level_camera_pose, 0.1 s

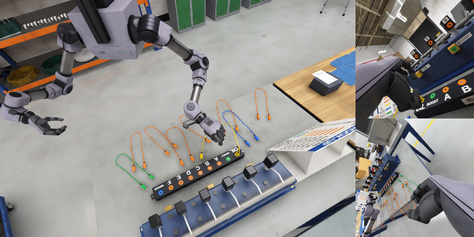R -675 620 500, 93 18 31, 10 70 -70, 24, tips 15 27 125, 22 66 126, 5 66 125, -13 67 122, -32 68 110. L 103 767 413, 45 79 -42, -47 60 64, 13, tips 15 -27 108, 23 -66 110, 5 -43 75, -11 -40 66, -27 -38 59. Base. Camera 893, -11 79 60, 99 13 0
R331655375593518531510570430024t500500500i500500500m500500500r500500500l500500500 L526692353545579458453560564013t500500500i500500500m500500500r500500500l500500500 B500500500

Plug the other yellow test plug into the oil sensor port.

L519696354530584455427551546013i500499500m500500499
